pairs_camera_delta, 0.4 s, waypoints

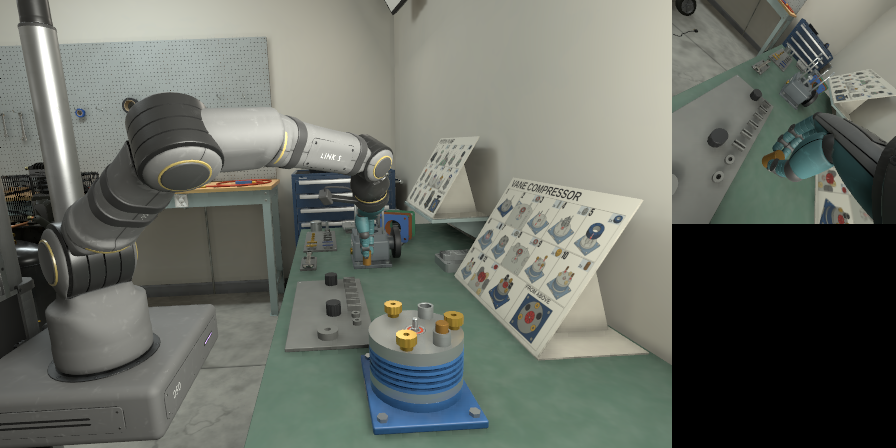R 62 54 785, 4 98 20, 12 -21 97, 10, tips 13 27 105, 19 50 105, 5 50 105. Base. Camera 368, -4 -98 -20

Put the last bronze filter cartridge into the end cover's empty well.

position x=+60 y=+26 z=-143 rotation rx=-0.4 ry=-5.7 rz=-1.1 grip=-10 thumb thumb_x=-1 thumb_y=+10 thumb_z=-3 index index_x=-1 index_y=-3 index_z=-1 middle middle_x=+0 middle_y=-5 middle_z=-2 | base forward=+0 left=+0 turn_left=+0.0
